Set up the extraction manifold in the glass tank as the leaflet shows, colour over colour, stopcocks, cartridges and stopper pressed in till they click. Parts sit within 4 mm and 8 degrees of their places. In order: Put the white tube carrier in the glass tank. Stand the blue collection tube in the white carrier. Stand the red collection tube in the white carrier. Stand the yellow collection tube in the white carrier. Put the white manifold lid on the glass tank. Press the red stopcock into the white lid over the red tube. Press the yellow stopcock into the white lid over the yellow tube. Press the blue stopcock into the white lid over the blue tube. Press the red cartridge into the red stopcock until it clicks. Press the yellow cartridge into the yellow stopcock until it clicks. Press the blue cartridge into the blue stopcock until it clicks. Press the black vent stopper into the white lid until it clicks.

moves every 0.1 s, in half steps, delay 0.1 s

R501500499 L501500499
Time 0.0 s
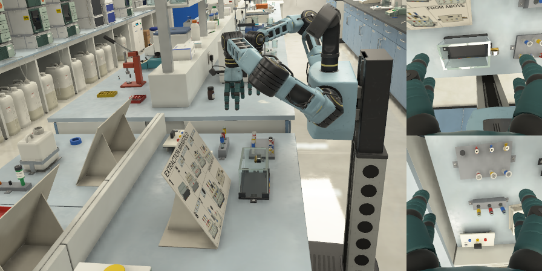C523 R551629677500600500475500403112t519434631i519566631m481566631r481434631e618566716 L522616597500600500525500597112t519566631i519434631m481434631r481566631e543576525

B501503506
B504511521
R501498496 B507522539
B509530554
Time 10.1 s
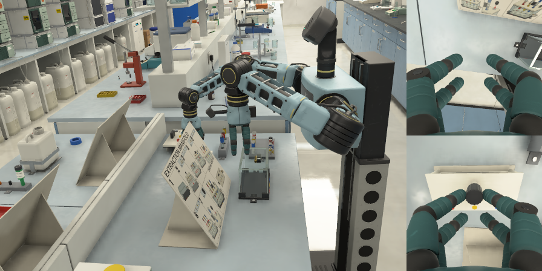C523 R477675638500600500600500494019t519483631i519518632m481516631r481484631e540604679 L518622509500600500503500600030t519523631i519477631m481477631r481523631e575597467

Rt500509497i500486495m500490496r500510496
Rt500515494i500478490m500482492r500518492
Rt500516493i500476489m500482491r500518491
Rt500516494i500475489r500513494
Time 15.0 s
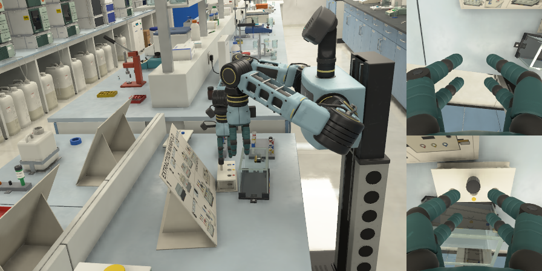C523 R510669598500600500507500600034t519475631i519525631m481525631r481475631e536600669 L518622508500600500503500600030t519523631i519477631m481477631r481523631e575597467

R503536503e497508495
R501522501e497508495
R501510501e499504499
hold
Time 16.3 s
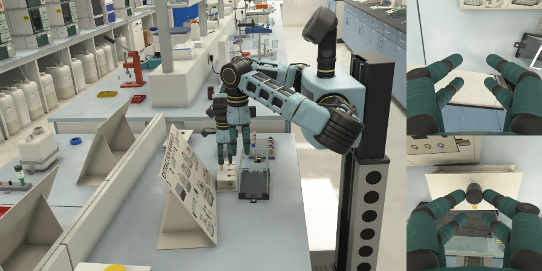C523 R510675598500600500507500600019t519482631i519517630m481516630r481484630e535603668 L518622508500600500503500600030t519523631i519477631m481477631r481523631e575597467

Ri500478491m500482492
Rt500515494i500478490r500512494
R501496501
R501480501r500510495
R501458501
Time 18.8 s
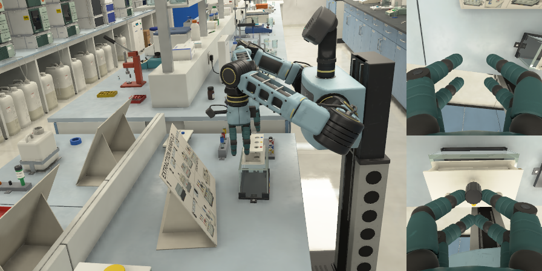C523 R537640585508600498517500599016t519483630i519515630m481506627r481494627e540585662 L518622509500600500503500600030t519523631i519477631m481477631r481523631e575597468

R503514500503500500500
R503526500
R503536503
R503550503
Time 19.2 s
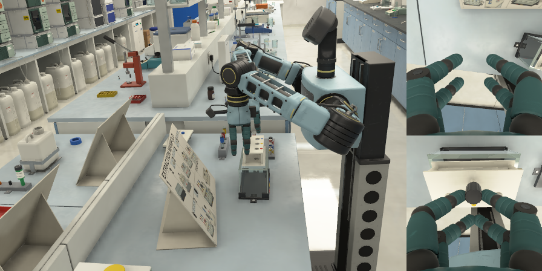C523 R537642585509600499517499599016t519483630i519515630m481506627r481494627e539586661 L518622508500600500503500600030t519523631i519477631m481477631r481523631e575597467

R503560503
R501574501499502501500
R501584501e488526495
R503590503
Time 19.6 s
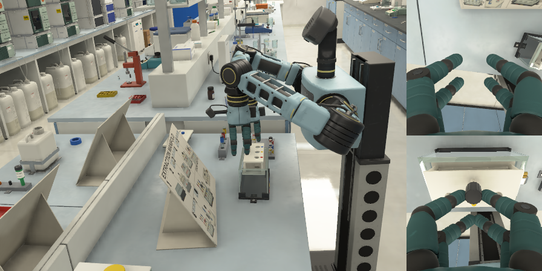C523 R537652585509600500517499598016t519483630i519515630m481506627r481494627e537590661 L518622508500600500503500600030t519523631i519477631m481477631r481523631e575597467

R503586503
R503570503
R503552503
R503538503
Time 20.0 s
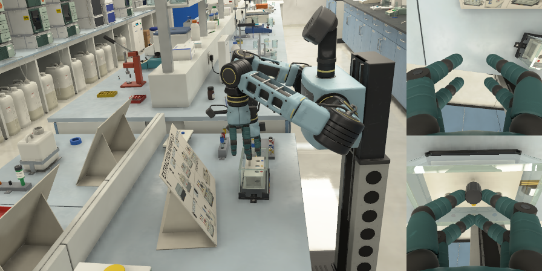C523 R537667585509600499518499598016t519483630i519515630m481506627r481494627e535595660 L518622508500600500503500600030t519523631i519477631m481477631r481523631e575597467

R501528501
R501516501
hold
hold
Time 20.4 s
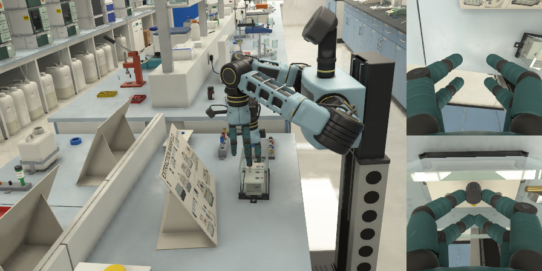C523 R537672585508600499518499598016t519483630i519515630m481506627r481494627e534597659 L518622508500600500503500600030t519523631i519477631m481477631r481523631e575597467

hold
R503500503t500511496i500483493m500492496r500508496
Rt500504499i500494498m500497499r500503499
Rt500499500i500501500m500501500r500499500
Rt500497500i500503500m500503500r500497500
Rt500496500i500504500m500504500r500496500
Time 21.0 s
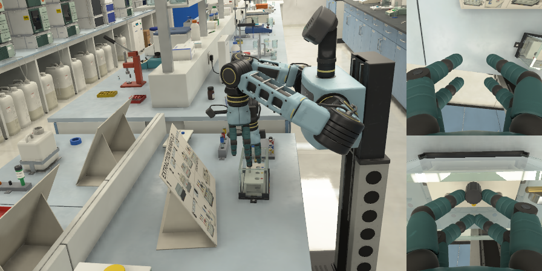C523 R537673585508600499518499598018t519482631i519516631m481507627r481493627e534597659 L518622508500600500503500600030t519523631i519477631m481477631r481523631e575597467

hold
Ri500503500m500506501r500493501
R501498501m500509502r500491502
R501496501i500502500m500509503r500491503
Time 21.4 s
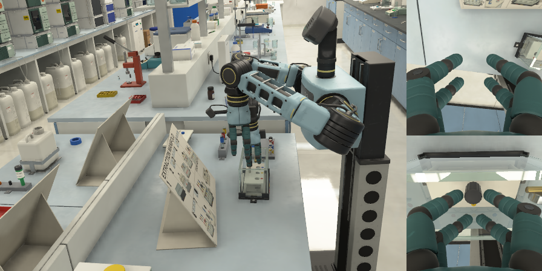C523 R537673585508600499518499598026t519478631i519520631m481511627r481489627e534597659 L518622508500600500503500600030t519523631i519477631m481477631r481523631e575597467

R501480501m500508503r500492503
R501458501
R501432501m500504501
R503416503
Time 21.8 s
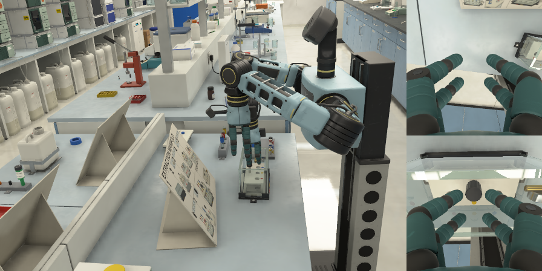C523 R537670585508600499518500598028t519478631i519522631m481520630r481480631e535596659 L518622508500600500503500600030t519523631i519477631m481477631r481523631e575597467

R503420503r500499500
R503436503r500499500
R501462501
hold
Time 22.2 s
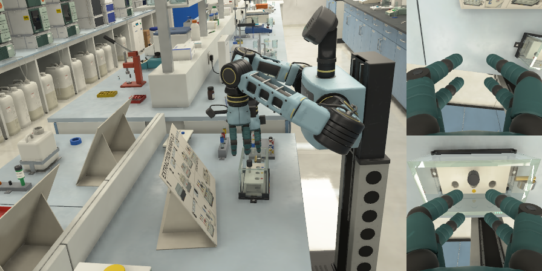C523 R537657585508600499518500598028t519478631i519522631m481522631r481478631e537591661 L518622508500600500503500600030t519523631i519477631m481477631r481523631e575597467

R501494501
hold
hold
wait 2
R503500503
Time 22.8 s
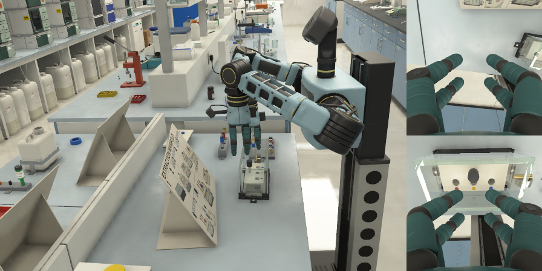C523 R537655585508600499518499598028t519478631i519522631m481522631r481478631e537590661 L518622508500600500503500600030t519523631i519477631m481477631r481523631e575597467

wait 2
B497500500
B487499500
B472499500
B458498500
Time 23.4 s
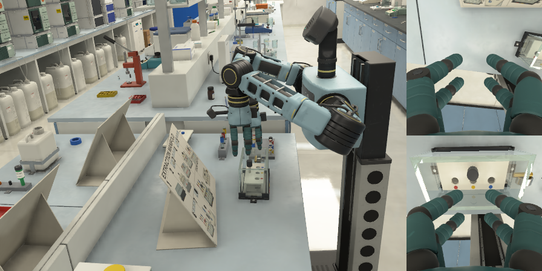C523 R539656585509600499518499598028t519478631i519522631m481522631r481478631e539590661 L520623508501600500503500600030t519523631i519477631m481477631r481523631e577597467

B447498500
B440497500
B437497500
B439497500
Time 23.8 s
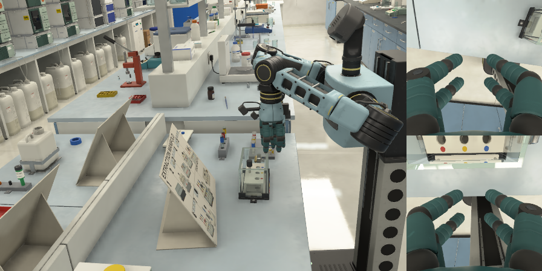C523 R563655585508600499518499598028t519478631i519522631m481522631r481478631e559590661 L544622509500600500503500600030t519523631i519477631m481477631r481523631e598597468

B444497500
B453498500
B465498500
B480499500
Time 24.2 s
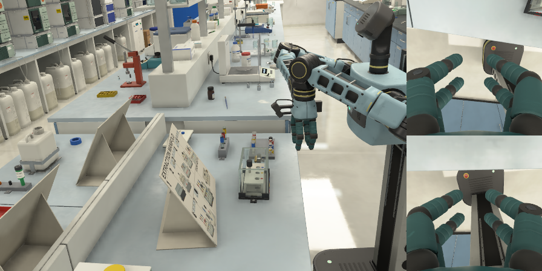C523 R585655586508600499518499598028t519478631i519522631m481522631r481478631e582591662 L566622509500600500503500600030t519523631i519477631m481477631r481523631e620597468

hold
hold
hold
hold
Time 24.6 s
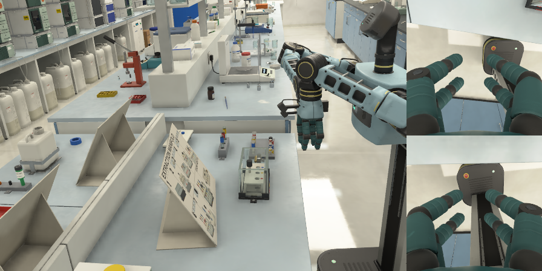C523 R587655586508600499518499598028t519478631i519522631m481522631r481478631e587591662 L568622509500600500503500600030t519523631i519477631m481477631r481523631e626597468

hold
hold
hold
hold
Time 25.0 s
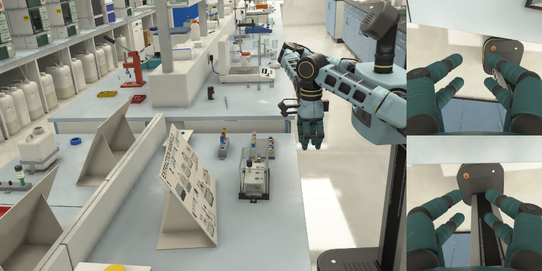C523 R588655586508600499518499598028t519478631i519522631m481522631r481478631e587590662 L569622509500600500503500600030t519523631i519477631m481477631r481523631e626597468

hold
hold
hold
R489498512499512499500i500498500m500499500r500502500
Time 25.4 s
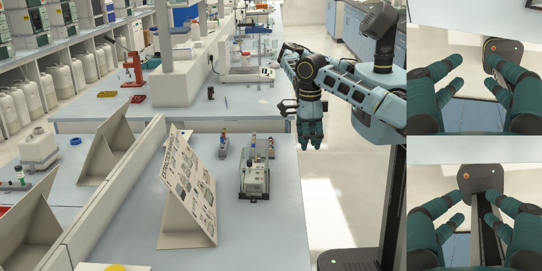C523 R587655586508600499518499598028t519478631i519522631m481522631r481478631e587591662 L568622509500600500503500600030t519523631i519477631m481477631r481523631e626597468

R474500523497528497500t500505499i500491498m500491498r500509498
R454500540494548495500t500501500i500497499m500497499r500503499
R438498552494564492500t500507498i500490497m500489497r500511497
R427496561492576491500t500501500i500498500m500499500r500502500
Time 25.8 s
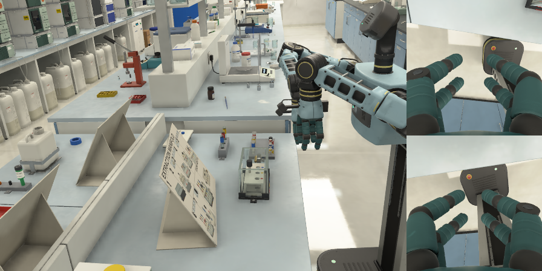C523 R583655589510599496535501594020t519481630i519517630m481518630r481483630e588591666 L568622509500600500503500600030t519523631i519477631m481477631r481523631e626597468

R422498567492582491500t500506498i500491497m500491497r500510497
R421498569491582492500t500498502i500505502m500505502r500494502
R418498569491584492500r500494502
R419498570490584494500
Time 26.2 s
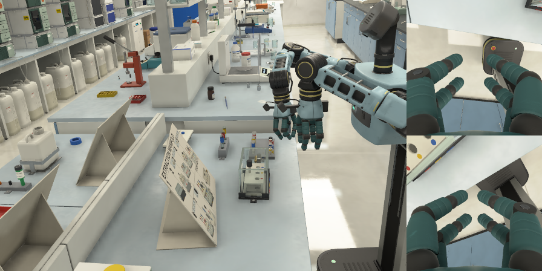C523 R569655600511598485573502568014t519483630i519514629m481514629r481487629e591594677 L568622509500600500503500600030t519523631i519477631m481477631r481523631e626597468

R418498572490584494500e527508551
R418498574487584497500e530504548
R420498576489584498500
R418498577487584499500
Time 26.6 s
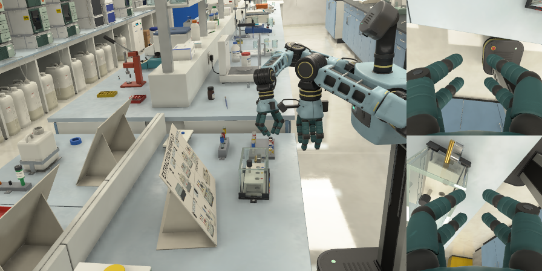C523 R555655611505597475597501525021t519481631i519518631m481519631r481482631e596595686 L568622509500600500503500600030t519523631i519477631m481477631r481523631e626597468

R418498577487584502500
R418498577487584502500
R420498579487584502500
R421498580488584505500
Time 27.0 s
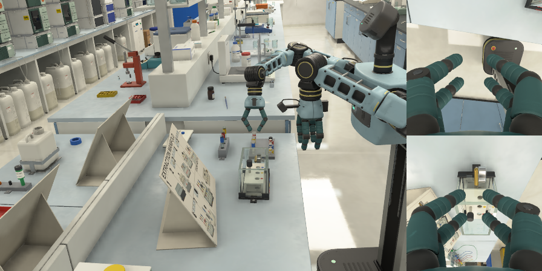C523 R541655624491594468597501477021t519481631i519519631m481519631r481481631e601597693 L568622509500600500503500600030t519523631i519477631m481477631r481523631e626597468

R423498578489584506500
R423498581491584510500
R424498580492584512500
R426498581492584512500e506490502
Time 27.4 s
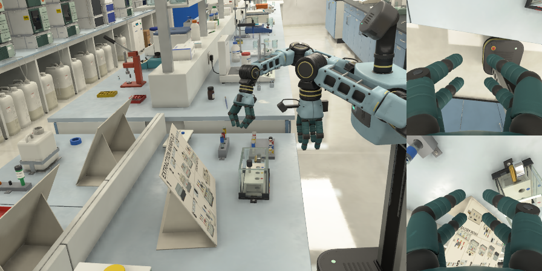C523 R527654637473592471575501434021t519481631i519519631m481519631r481481631e604598697 L568622510500600500503500600030t519523631i519477631m481477631r481523631e626597468

R427498580492584512500
R428498578494582513500
R432498571495576512500
R447498557496562510500
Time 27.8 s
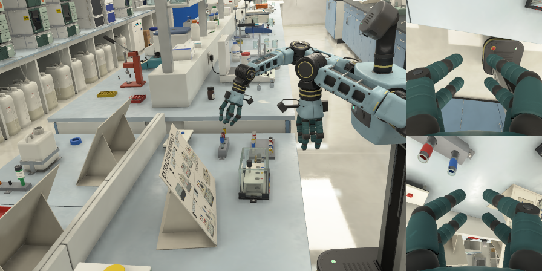C523 R514654651456589484536500407021t519481631i519519631m481519631r481481631e605596697 L568622510500600500503500600030t519523631i519477631m481477631r481523631e626597468

R461498541498544509500
R480498522499526504500
R491498510
hold
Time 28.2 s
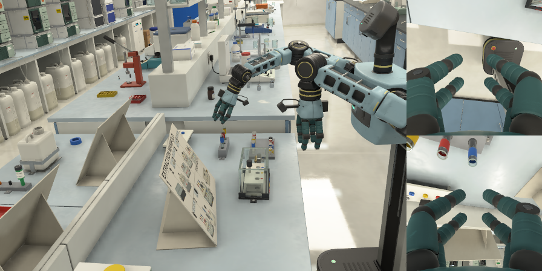C523 R507654658450587494511499401021t519481631i519519631m481519631r481481631e603596695 L568622510500600500503500600030t519523631i519477631m481477631r481523631e626597468

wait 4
R503498500
hold
hold
R501516499
R501536499
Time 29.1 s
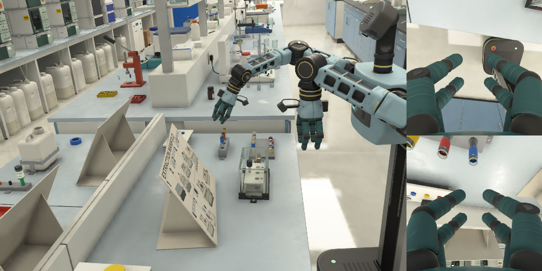C523 R507654658450587494511500401021t519481631i519519631m481519631r481481631e602596695 L568622510500600500503500600030t519523631i519477631m481477631r481523631e626597468

R500560500
R500574500
R500570500e487520491
R501560501
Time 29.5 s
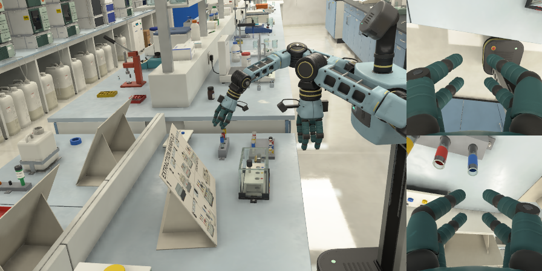C523 R506662657451587494511500401021t519481631i519519631m481519631r481481631e601599694 L568622509500600500503500600030t519523631i519477631m481477631r481523631e626597468

R501546501
R503534500501500501500
R503520500
R503510500
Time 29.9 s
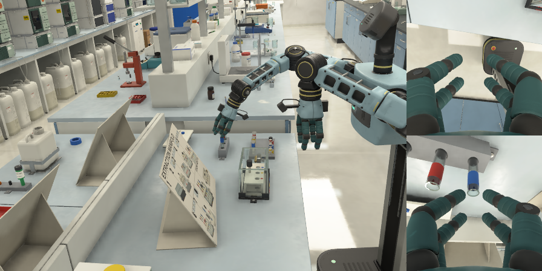C523 R506671658450587494511500401021t519481631i519519631m481519631r481481631e599601693 L568622510500600500503500600030t519523631i519477631m481477631r481523631e626597468

hold
hold
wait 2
R503500503t500506500i500496500m500496500r500505500
hold
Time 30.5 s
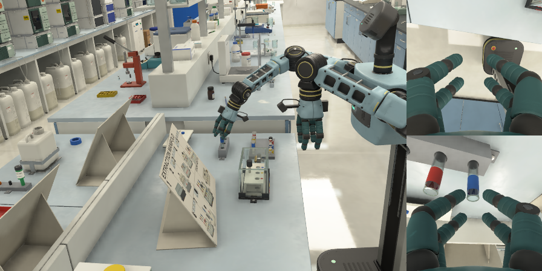C523 R506673657450587495511500401021t519482631i519519631m481519631r481481631e599602693 L568622510500600500503500600030t519523631i519477631m481477631r481523631e626597468

Rt500506500i500496500m500496500
Ri500496500m500496500r500505500
Rt500501499i500501500m500496500
Rt500504498i500495498m500497499r500503499
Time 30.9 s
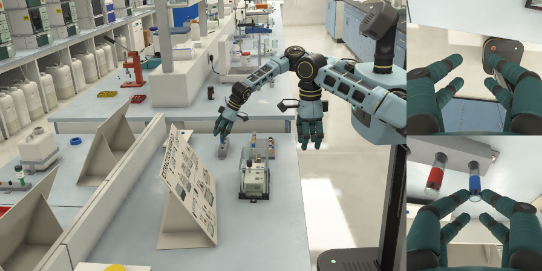C523 R506673658450587495511500401013t519487632i519516631m481514631r481487631e599602693 L568622510500600500503500600030t519523631i519477631m481477631r481523631e626597468

Rt500507497i500490496m500493497r500507497
Rt500509496i500485494m500490495r500510495
Ri500486495
hold
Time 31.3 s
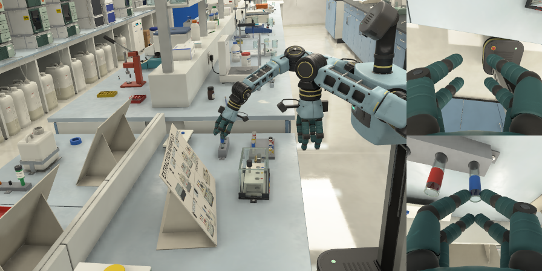C523 R506673658450587495511500401011t519488630i519515631m481507628r481494628e599602693 L568622510500600500503500600030t519523631i519477631m481477631r481523631e626597468

R501496501t500508497
R501478501
R501456501
R503426500
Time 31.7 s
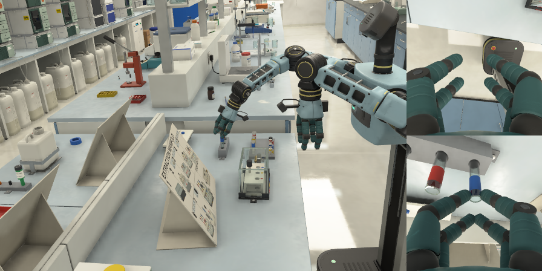C523 R506672658450586495511500401011t519489630i519515631m481507628r481494628e599602693 L568622510500600500503500600030t519523631i519477631m481477631r481523631e626597468

R503406500
R503392500
R504388496
R510388485
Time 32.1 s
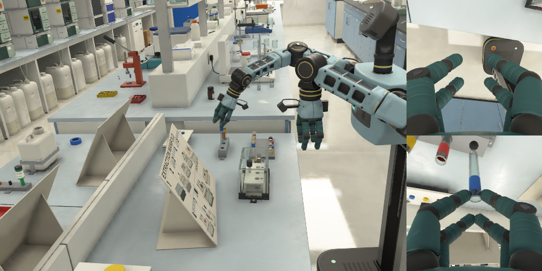C523 R506656658450586495511500401011t519489630i519515631m481507628r481494628e602597694 L568622510500600500503500600030t519523631i519477631m481477631r481523631e626597468

R518394471e508456488
R532410443500498500500
R542428419
R555454399500496500500
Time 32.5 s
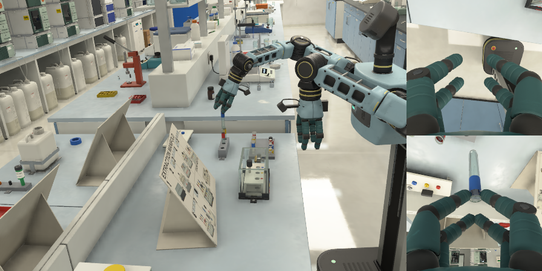C523 R509640652450586495511500401011t519489630i519515631m481507628r481494628e604590693 L568622510500600500503500600030t519523631i519477631m481477631r481523631e626597468

R560474387
R563490380499496499500
R565496378499496499500e486470458
R565502378499496499500e483470453
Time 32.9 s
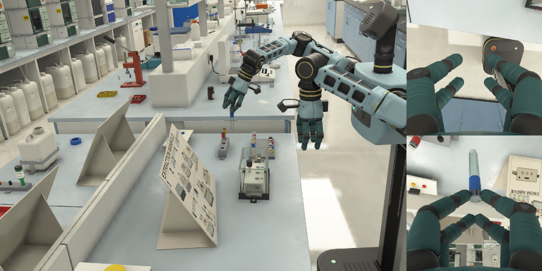C523 R519635633450586494513500401011t519489630i519515631m481507628r481494628e603585689 L568622509500600500503500600030t519523631i519477631m481477631r481523631e626597468

R565508381499496499500e481470446
R564518383499496499500
R562530384499494499500
R561540389
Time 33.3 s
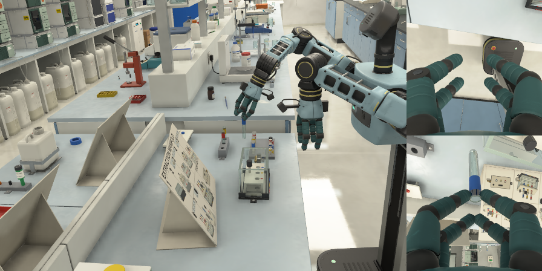C523 R529637613450586493515500401011t519489630i519515631m481507628r481494628e600580681 L568622509500600500503500600030t519523631i519477631m481477631r481523631e626597468

R556550397500496500500i500486494
R542560422500496500500
R529568449
R516564476
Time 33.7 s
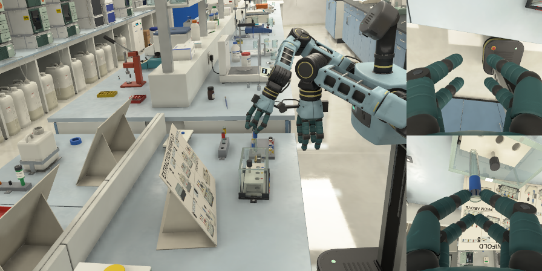C523 R537645596450586492517501401010t519488630i519515631m481507628r481494628e596579670 L568622509500600500503500600030t519523631i519477631m481477631r481523631e626597468

R509554492
R504534501
hold
hold
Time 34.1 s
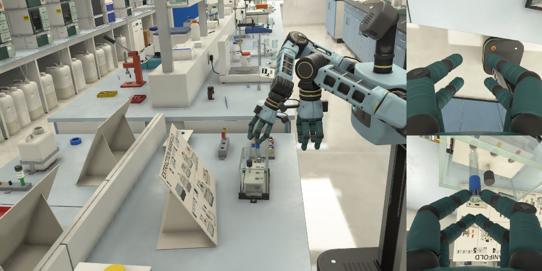C523 R539654594451587492517500402010t519488630i519515631m481507628r481494628e593582667 L568622509500600500503500600030t519523631i519477631m481477631r481523631e626597468

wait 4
R502498504
hold
hold
hold
